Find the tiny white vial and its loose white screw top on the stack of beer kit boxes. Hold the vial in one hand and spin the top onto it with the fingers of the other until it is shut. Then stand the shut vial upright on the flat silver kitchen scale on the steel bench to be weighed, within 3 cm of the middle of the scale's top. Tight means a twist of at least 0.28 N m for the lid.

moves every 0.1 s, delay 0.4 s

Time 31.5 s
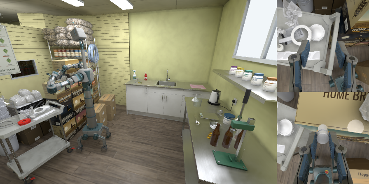C520 R169622761437577489490506599022e226579841 L183622674434571524533500594049e248613593

hold
hold
hold
hold
hold
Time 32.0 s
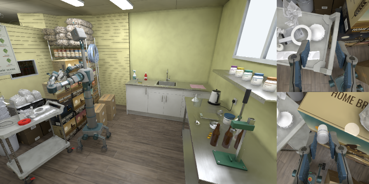C520 R174622762433572482474499596022e233581848 L183622674434571523533500594049e248613593

hold
R500499501
hold
hold
hold
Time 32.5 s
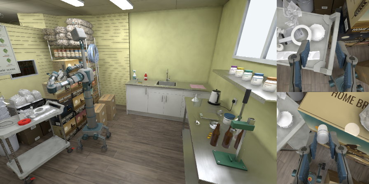C520 R174622762433572482474499597022e233581848 L183622674434571523533500594049e248613593

B499501502
B497503507
B494506514
B490509521
B486512529
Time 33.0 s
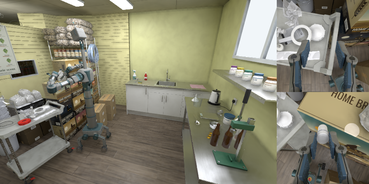C520 R173622762433572482474500597022e233581848 L183622674434571523533500594049e248613593

B483514536
B480517543
B476520550
B473522556
B471523561
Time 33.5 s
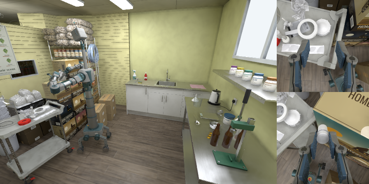C520 R176623747435572476465500594022e228581837 L195622660432571517524500597049e267613584

B469524566
B466526570
B464528574
B462530578
B462530579
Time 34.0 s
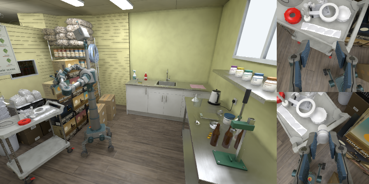C520 R190622709442572463446500584022e221581809 L227622628430571502503500600049e314613571

B461531582
B460531584
B460531583
B459531583
B459531583
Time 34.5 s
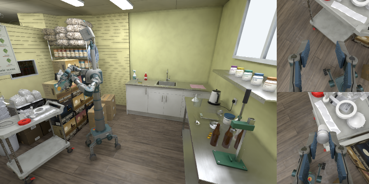C520 R221622666455572447424500564022e222581771 L280622599432571481474500596049e380613570

B461530581
B463529579
B464528575
B465527571
B467526568
